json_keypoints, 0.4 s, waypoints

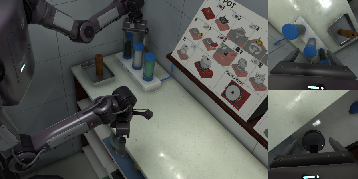R 443 -29 175, 0 0 -100, 0 -100 0, 110. L 497 564 218, 5 4 -100, -97 26 -4, 98. Base. Camera 437 -747 1082, 4 74 -67, 100 -1 5
{"right": {"points": [442.8, -29.2, 295.3, 442.5, 35.6, 175.2, 442.6, -94.4, 175.4]}, "left": {"points": [490.0, 559.3, 337.6, 439.4, 579.6, 215.5, 553.6, 549.0, 220.4]}, "base": [0.0, 0.0, 0.000]}

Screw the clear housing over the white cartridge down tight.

{"right": {"points": [442.6, -29.6, 295.3, 442.4, 35.4, 175.3, 442.5, -94.6, 175.3]}, "left": {"points": [442.6, 522.7, 345.9, 396.8, 552.1, 220.8, 521.5, 517.9, 234.7]}, "base": [0.1, 0.0, 0.000]}
